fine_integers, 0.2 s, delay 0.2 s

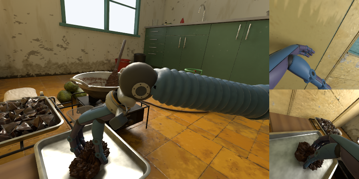R 780 -413 205, 3 10 -99, 98 -21 0, 57, tips 15 5 143, 23 77 142, 6 77 142, -11 83 138. L 843 -121 566, 84 -41 -35, -48 -87 -11, 116, tips 15 27 139, 23 -111 142, 6 -111 142, -11 -111 137. Camera 666 -145 487, 5 -95 -31, -99 -8 8
77994,-41283,20541,-23948,-19319,-1290,5720,1480,506,14344,2310,7741,14198,648,7710,14217,-1062,8274,13753,84319,-12113,56600,23370,-6912,16603,11620,1508,2677,13883,2305,-11088,14217,601,-11080,14210,-1054,-11149,13747

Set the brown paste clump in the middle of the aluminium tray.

77977,-41306,20344,-23956,-19333,-1278,6728,1481,-513,14443,2269,8628,14178,634,8705,14209,-1066,8985,13759,84317,-12091,56581,23375,-6913,16593,11620,1505,2676,13883,2306,-11088,14217,601,-11079,14211,-1054,-11149,13747
